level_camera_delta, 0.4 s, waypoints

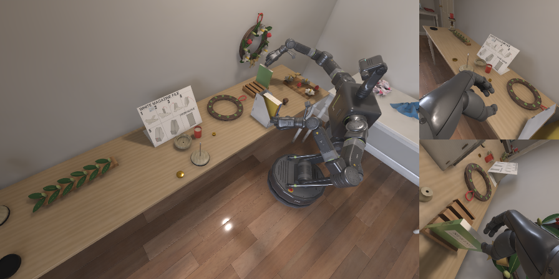R 542 912 1565, -25 91 34, -81 0 -59, 19, tips 15 30 124, 24 64 126, 6 64 125, -10 40 66, -22 39 60. L 438 845 849, -17 62 77, 98 0 22, 24, tips 15 -27 124, 24 -66 126, 7 -67 126, -10 -40 66, -21 -39 59. Base. Camera 1961, 3 78 62, 100 -4 0

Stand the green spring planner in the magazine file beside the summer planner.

R498500498501500500501t500500500i500499500m501499500r500500500l500500500 L500500500500501500501t500500500i499500500m500499499r500500500l500500500 B500500500
